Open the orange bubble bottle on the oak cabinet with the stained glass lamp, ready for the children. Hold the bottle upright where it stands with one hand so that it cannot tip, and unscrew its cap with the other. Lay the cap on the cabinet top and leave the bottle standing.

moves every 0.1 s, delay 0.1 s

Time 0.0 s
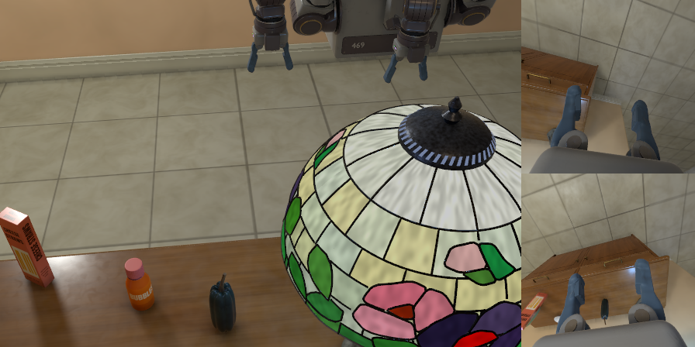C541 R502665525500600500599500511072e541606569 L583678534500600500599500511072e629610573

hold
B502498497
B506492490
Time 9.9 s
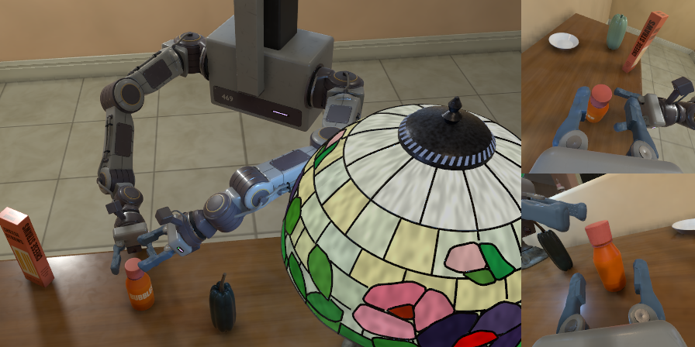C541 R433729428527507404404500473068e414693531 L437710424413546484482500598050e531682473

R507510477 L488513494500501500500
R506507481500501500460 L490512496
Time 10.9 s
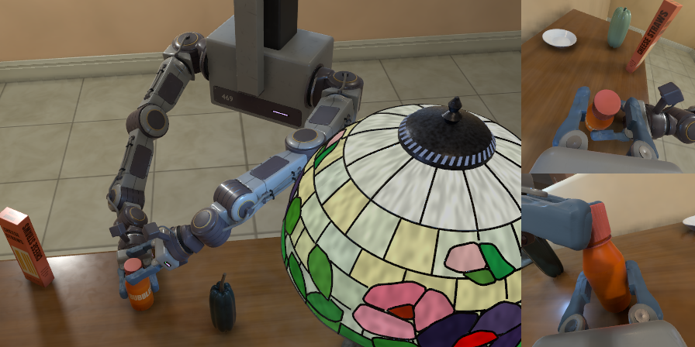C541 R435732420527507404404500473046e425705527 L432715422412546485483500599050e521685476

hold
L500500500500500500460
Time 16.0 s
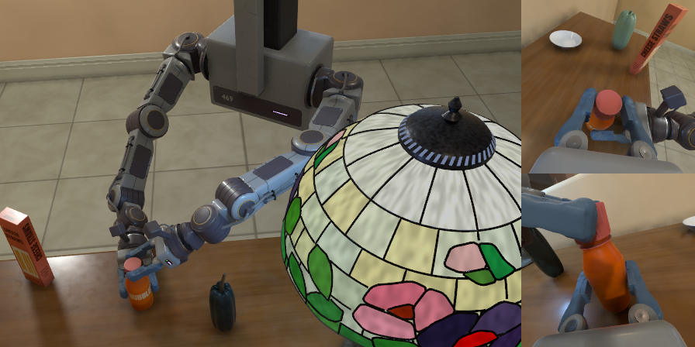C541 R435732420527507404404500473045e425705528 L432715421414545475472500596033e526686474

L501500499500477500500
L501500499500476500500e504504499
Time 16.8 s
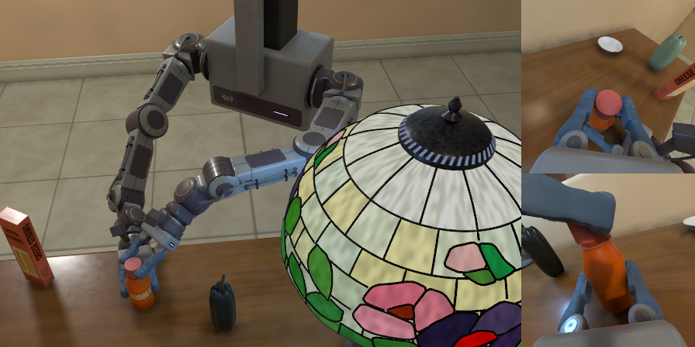C541 R435732420526506404404500474045e425705528 L433715420439545435427500568033e524686475

L502500499500476500500
L502500499500477500500
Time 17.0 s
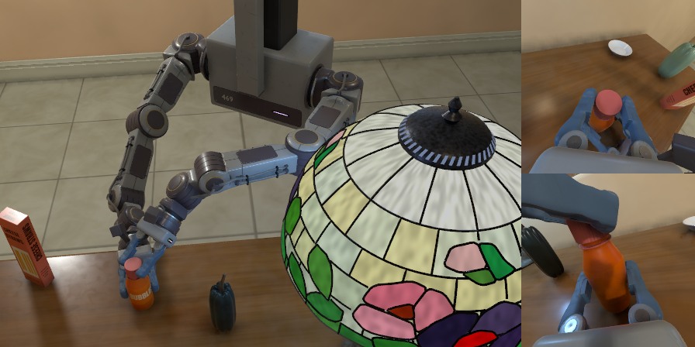C541 R435732420526506404404500474045e425705527 L433715420449545427418500557033e520686476

L501500499500480499500
L501500500500485499500
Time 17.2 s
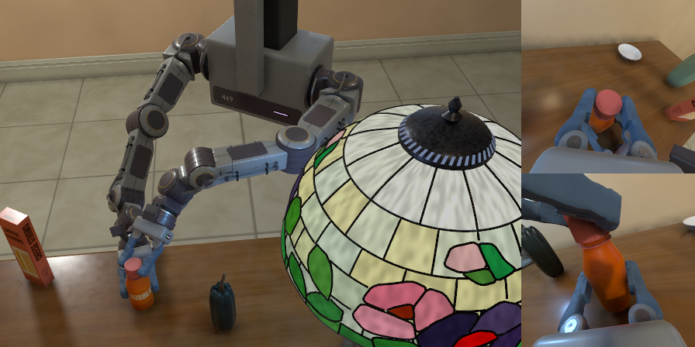C541 R435732420526506404404500474045e425705527 L433715420462545419410500543033e512686481

L501500500500491499500
hold
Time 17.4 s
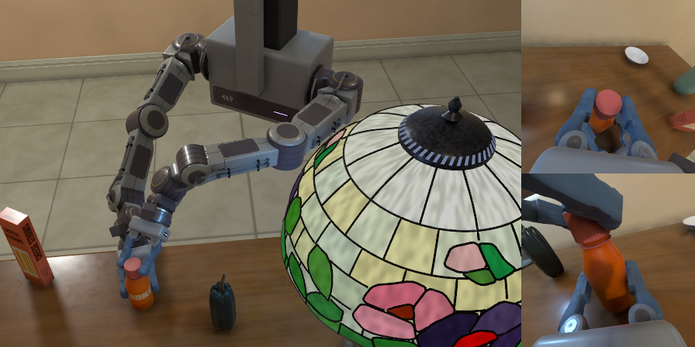C541 R435732420526506404404500473045e425705527 L433715420467546417407500537033e510686482

hold
hold
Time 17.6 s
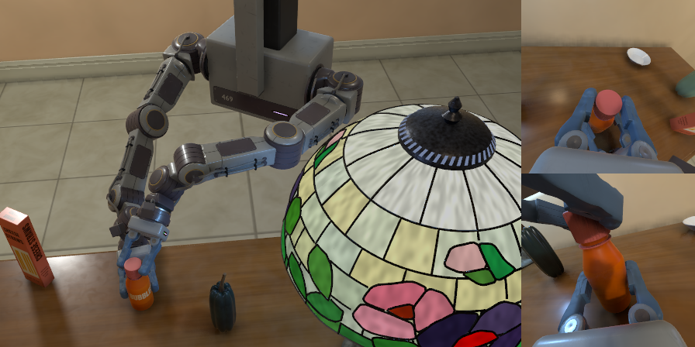C541 R435732420527507404404500473045e425705527 L434715420469545417406500535033e509686483

L501500500500501500512
L500500500500503500500
L500500500500507499500
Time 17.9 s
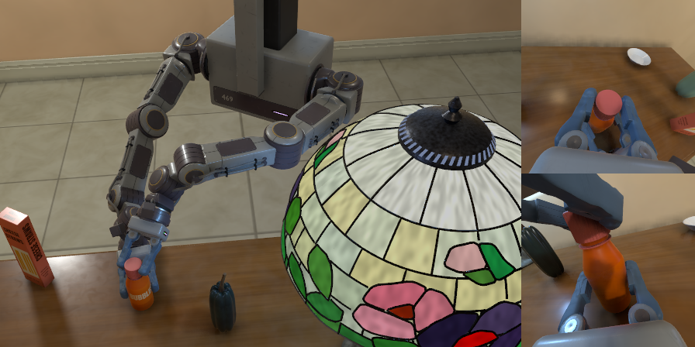C541 R435732420527507404404500473045e425705527 L434715420468545417406499535033e509686483

L499500501500511499500
L499500501500517499500
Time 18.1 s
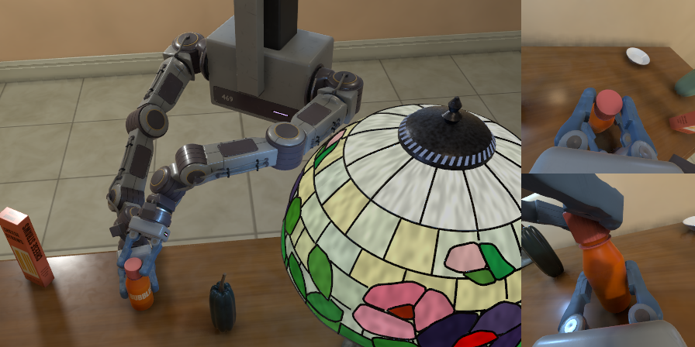C541 R435732420526507404404500473045e425705527 L434715420465546418408500539041e512686481

L499500501500521500500
L499500501500524500500
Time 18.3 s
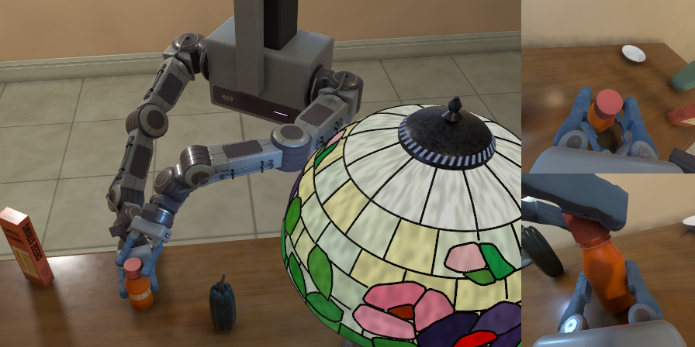C541 R435732420526507404404500473045e425705527 L433715420457546422412500548045e516686478

L498500502500524501500
L498500502500525501500
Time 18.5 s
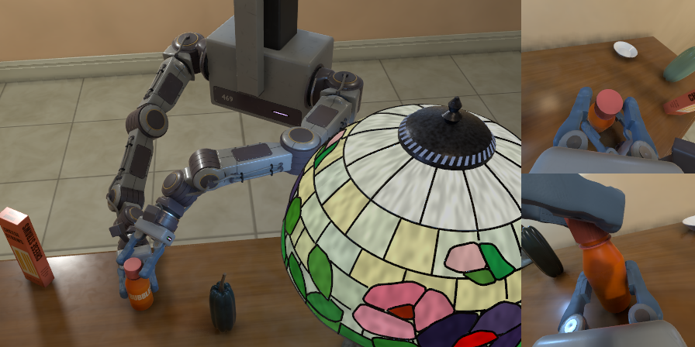C541 R435732420526507404404500474045e425705527 L433715420447546429420500560045e521686476

L499500502500525500500
L499500502500525500500
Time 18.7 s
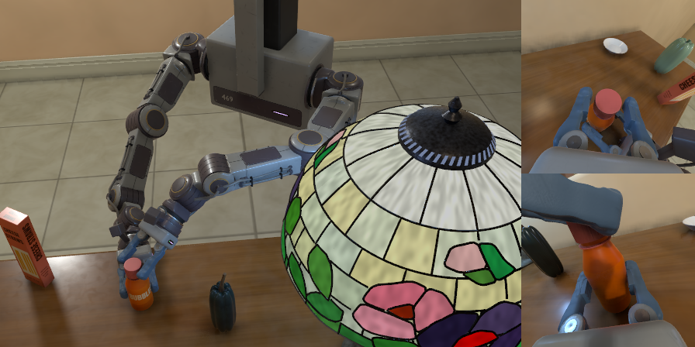C541 R435732420526507404404500473045e425705527 L433715420440545435427500568045e523686475

L499499502500525500500
L499499502500525501500
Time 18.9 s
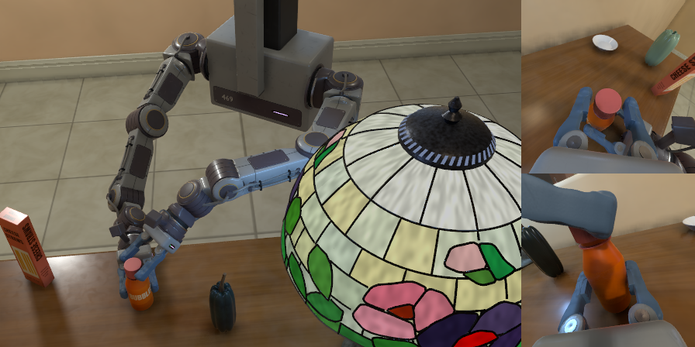C541 R435732420526507404404500474045e425705527 L433715421429546447440500580045e527686474

L499499501500525501500
L499500502500525500500
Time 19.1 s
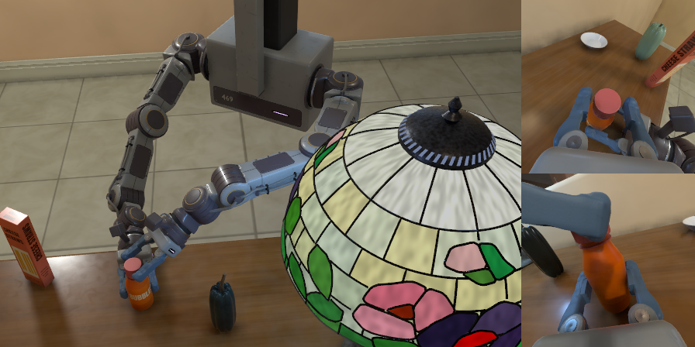C541 R435732420526507404404500474045e425705527 L432715421422545458452500588045e528686474

L499500502500524500482
L500500502500520500500
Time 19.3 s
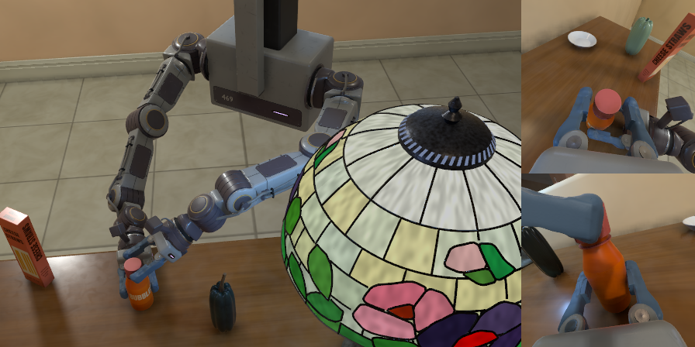C541 R435732420526507404404500474045e425705527 L432715421416546470466500594045e526686474

L500499501500515500500
hold
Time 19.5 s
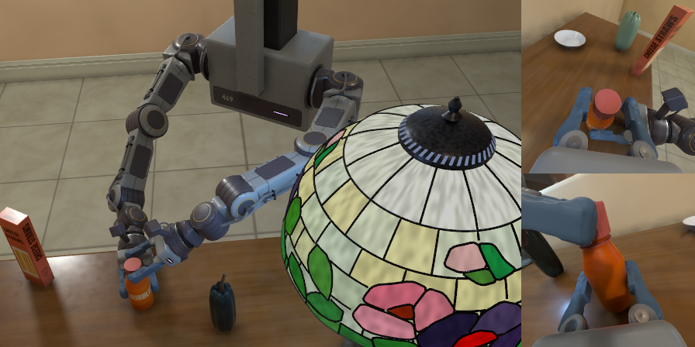C541 R435732420526507404404500473045e425705527 L432715422413545480477500597039e523686475

L500500501501502500500
L500500501500495500500
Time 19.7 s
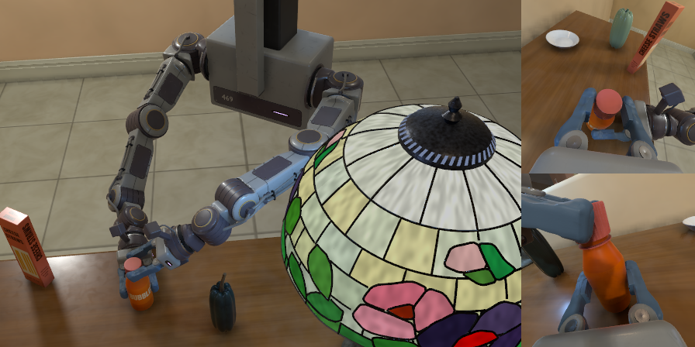C541 R435732420526507404404500474045e425705527 L432715422413546483481500598034e522686476

L500500500500489500500
L500500499500483500492
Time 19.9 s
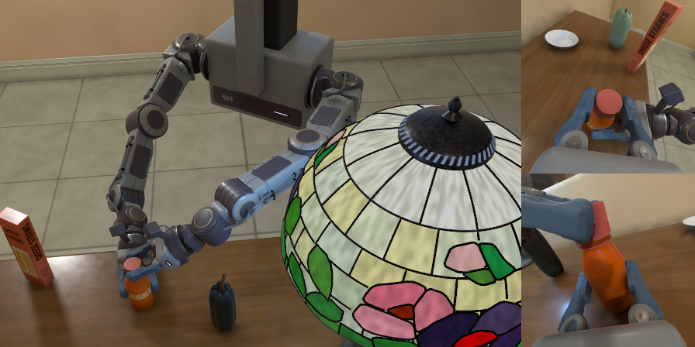C541 R435732420526507404404500473045e425705528 L432715422413546481479501598033e524686475

L501500499501479501500
L501499499500477501500
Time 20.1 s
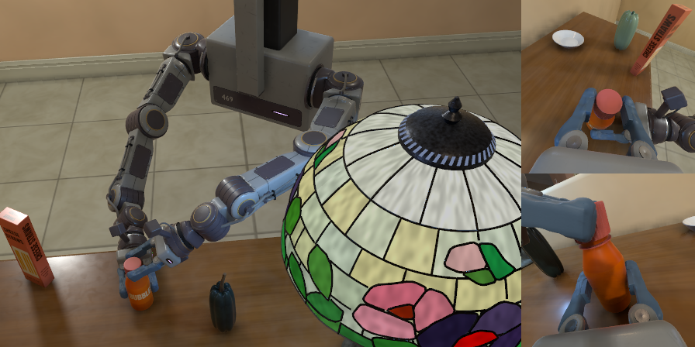C541 R435732420526506404404500474045e425705528 L432715421415546474472501596033e526686474

L501499499500477500500
L501499498500477500500
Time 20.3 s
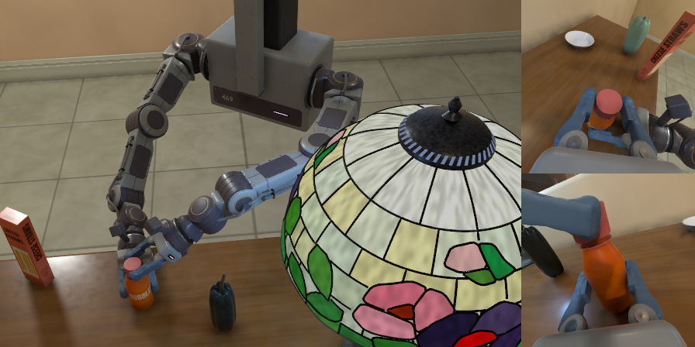C541 R435732420526506404404500474045e425705528 L432715421420545460455500590033e528686474

L501499498500476500500
L501499498500476500500
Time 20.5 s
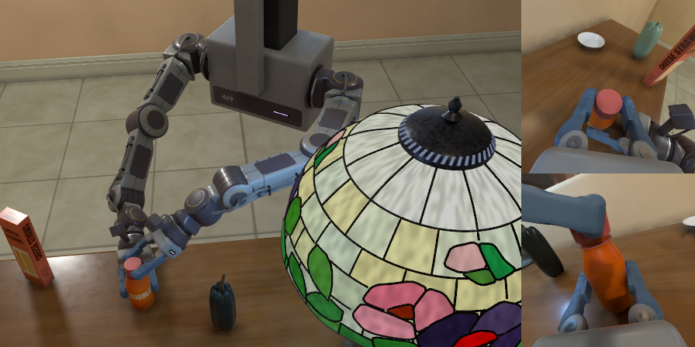C541 R435732420526506404404500474045e425705527 L433715421427546450444500583033e527686474

L501499499500476500500
L501500499500476500500
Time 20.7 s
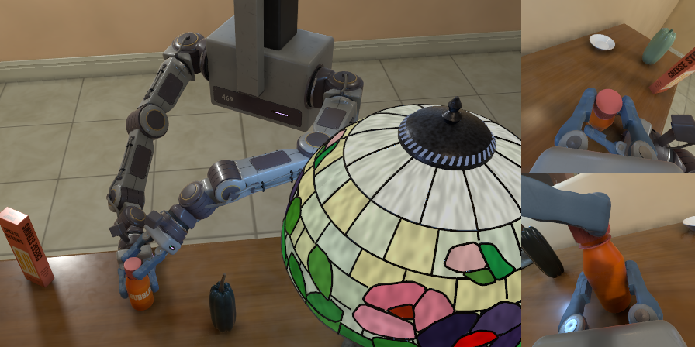C541 R435732420526506404404500474045e425705527 L433715421435546440432500573033e524686475

L502500499500476500500
L502499499500476500500
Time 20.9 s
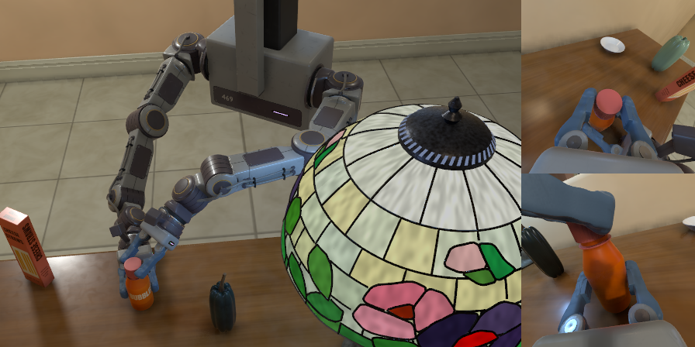C541 R435732420526506404404500474045e425705527 L433715421442546433425500566033e522686476

L502499499500477500500
L501499499499480500500
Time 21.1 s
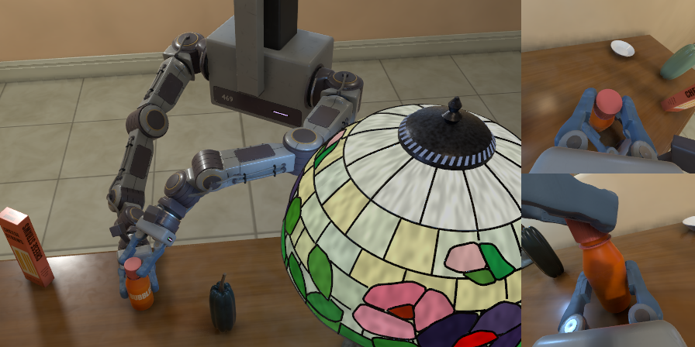C541 R435732420526506404404500474045e425705527 L433714420454546424414500551033e515686479

L501500499499485500512
hold
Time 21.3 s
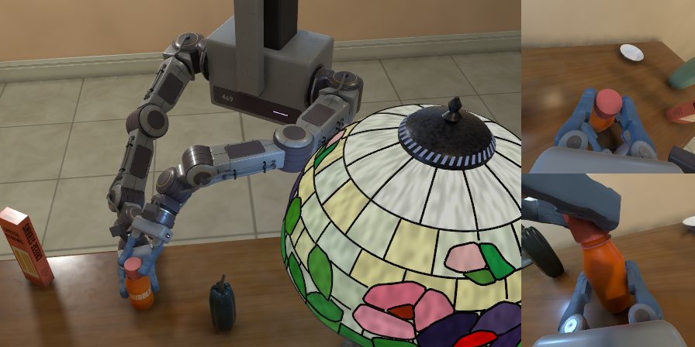C541 R435732420526506404404500474045e425705527 L433714420462546420410500543033e513686481

L501500500500498499500
L500500500500505499500
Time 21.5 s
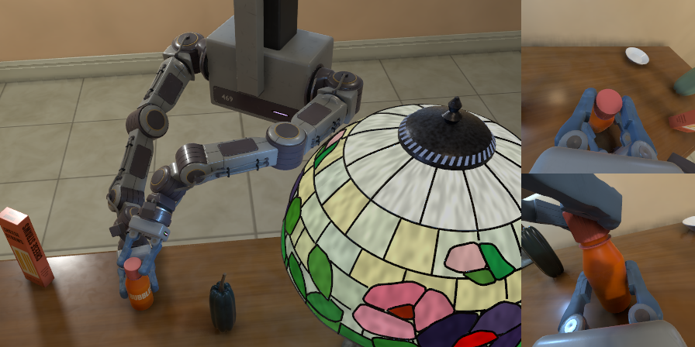C541 R435732420526507404404500474045e425705527 L434714420468545417407500536035e510686483

L499500501500511500500
L499500501500517500500
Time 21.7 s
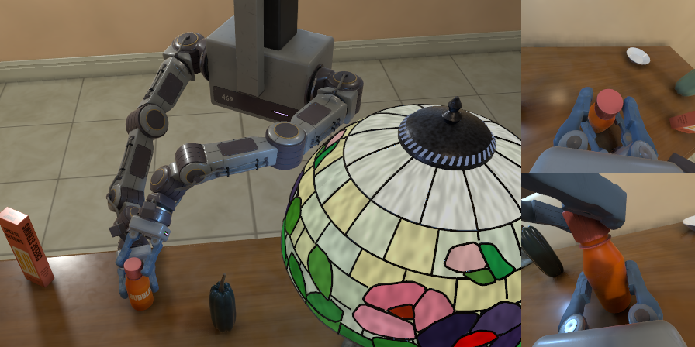C541 R435732420526507404404500473045e425705527 L434714420465546418408500539045e512686481

L499500501500521500500
L499500501500524500500
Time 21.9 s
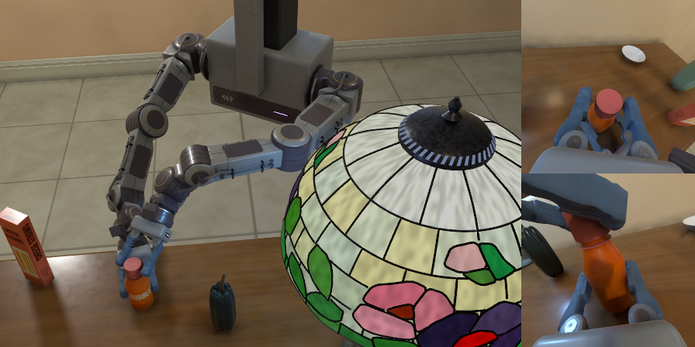C541 R435732420526507404404500473045e425705527 L433714420460545421411500545045e514686480

L498500501500525500500
L499500501500525500500
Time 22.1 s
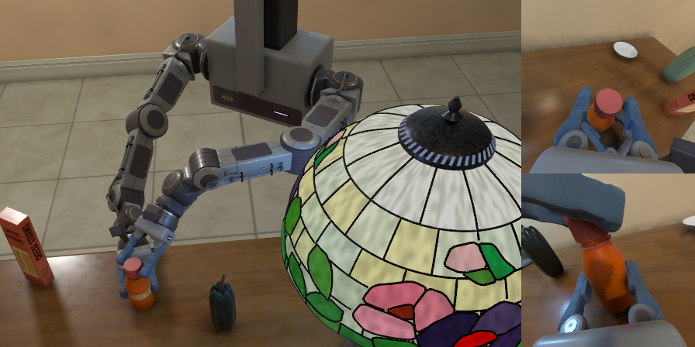C541 R435732420526507404404500473045e425705527 L433714420447546429420500560045e521686476

L498500502500525500500
L499500502500525501500
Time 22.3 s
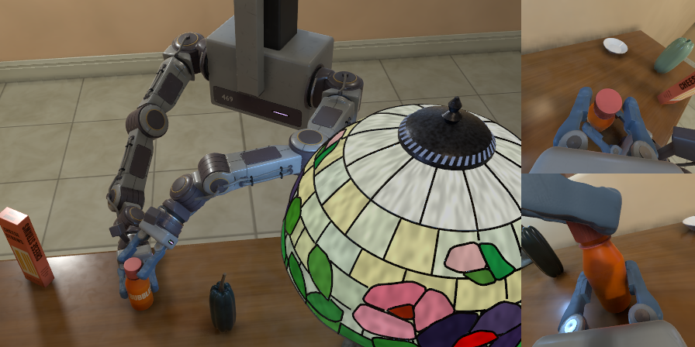C541 R435732420526507404404500473045e425705527 L433714421437546437429500571045e525686475

L499500502500525501500
L499500502500525501500
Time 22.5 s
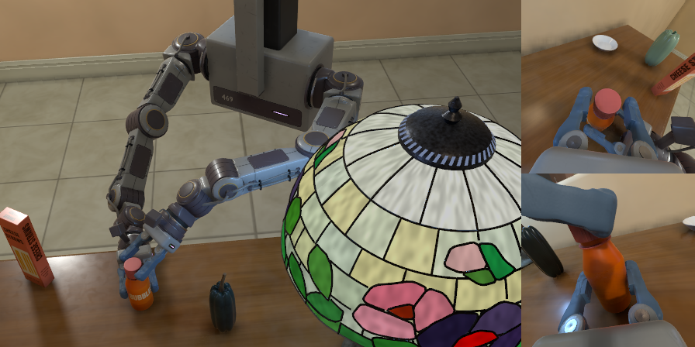C541 R435732420526507404404500473045e425705527 L433714421429545447440500580045e528686474

L499499502500525500500
L499499502500525500500
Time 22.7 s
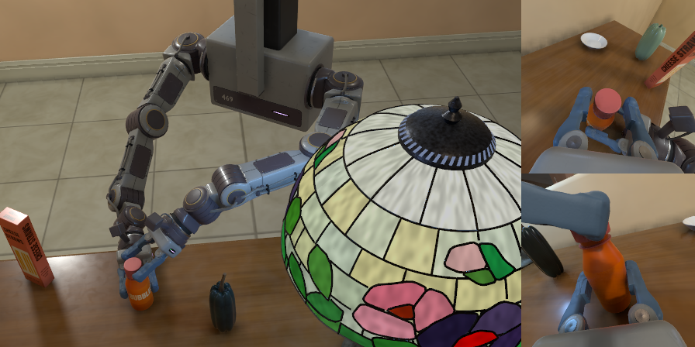C541 R435732420526507404404500474045e425705527 L432715421422545458453500588045e528686474

L500499502500524500482
L500500502500520500500
